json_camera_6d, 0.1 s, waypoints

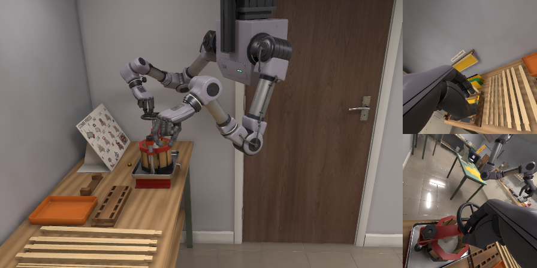R -265 -105 1673, 3 95 32, 73 20 -66, 8, tips 14 34 126, 21 58 126, 5 56 125, -12 43 55, -28 40 51. L -117 26 1073, -21 96 17, 87 10 49, 22, tips 15 -28 124, 22 -66 126, 5 -65 125, -11 -40 66, -27 -37 60. Base. Camera 815, -3 -93 -36
{"right": {"position": [-0.265, -0.105, 1.673], "rotation": [0.687, -0.250, 0.682, 0.726, 0.204, -0.657], "gripper": 0.008, "thumb": [0.014, 0.034, 0.126], "index": [0.021, 0.058, 0.126], "middle": [0.005, 0.056, 0.125], "ring": [-0.012, 0.043, 0.055], "little": [-0.028, 0.040, 0.051]}, "left": {"position": [-0.117, 0.026, 1.073], "rotation": [-0.453, -0.247, 0.856, 0.867, 0.101, 0.488], "gripper": 0.022, "thumb": [0.015, -0.028, 0.124], "index": [0.022, -0.066, 0.126], "middle": [0.005, -0.065, 0.125], "ring": [-0.011, -0.040, 0.066], "little": [-0.027, -0.037, 0.060]}, "base": [0.000, 0.000, 0.000]}

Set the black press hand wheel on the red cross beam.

{"right": {"position": [-0.265, -0.105, 1.673], "rotation": [0.687, -0.254, 0.681, 0.727, 0.212, -0.653], "gripper": 0.009, "thumb": [0.014, 0.033, 0.126], "index": [0.021, 0.058, 0.125], "middle": [0.005, 0.057, 0.125], "ring": [-0.012, 0.043, 0.056], "little": [-0.027, 0.040, 0.051]}, "left": {"position": [-0.117, 0.026, 1.073], "rotation": [-0.447, -0.251, 0.859, 0.869, 0.106, 0.483], "gripper": 0.023, "thumb": [0.015, -0.028, 0.124], "index": [0.022, -0.066, 0.126], "middle": [0.005, -0.065, 0.125], "ring": [-0.011, -0.040, 0.066], "little": [-0.027, -0.037, 0.060]}, "base": [0.000, 0.000, 0.000]}
